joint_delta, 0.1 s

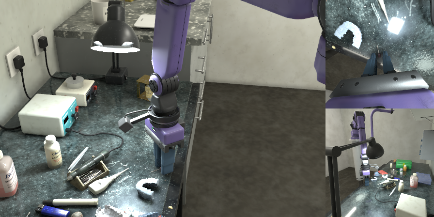R joints 11 -2 81 90 1 10 97, 489 -80 12, 0 0 -100, 96 -29 0, 20. Camera 7 426 583, 59 -62 -51, -72 -69 0

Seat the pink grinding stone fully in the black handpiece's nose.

R500500500500501500499480
